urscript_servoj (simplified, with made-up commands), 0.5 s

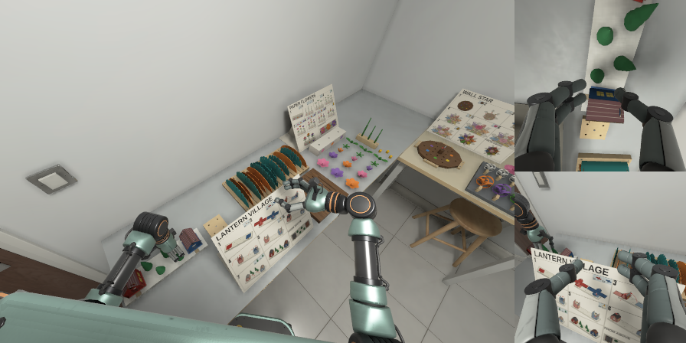R joints 2 -2 105 59 -78 25, 507 -29 342, 35 85 -39, 92 -38 0, 50, tips 0 -34 146, 12 33 146, -12 33 147. L joints -15 23 102 19 -85 -120, 345 366 115, 3 7 -100, 57 82 7, 40, tips 0 29 146, 12 -28 146, -12 -28 147. Torso joints 938. Base. Camera 129 11 895, 64 8 -77, 13 -99 0
right: servoj([0.0406, -0.0297, 1.8315, 1.0365, -1.3535, 0.4319])
right: rq_move(154)
right: set_thumb([0.000, -0.034, 0.146])
right: set_index([0.012, 0.033, 0.146])
right: set_middle([-0.012, 0.033, 0.147])
left: servoj([-0.2576, 0.4087, 1.7885, 0.3266, -1.4917, -2.0863])
left: rq_move(174)
left: set_thumb([0.000, 0.029, 0.146])
left: set_index([0.012, -0.028, 0.146])
left: set_middle([-0.012, -0.028, 0.147])
set_torso([0.938])
set_base([0.000, 0.000, 0.0000])

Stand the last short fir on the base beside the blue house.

right: rq_move(155)
left: servoj([-0.2656, 0.5829, 2.0442, 0.4964, -1.6968, -1.9304])
left: rq_move(143)
left: set_thumb([0.000, 0.037, 0.146])
left: set_index([0.012, -0.036, 0.146])
left: set_middle([-0.012, -0.036, 0.147])
set_base([0.000, 0.000, -0.0005])
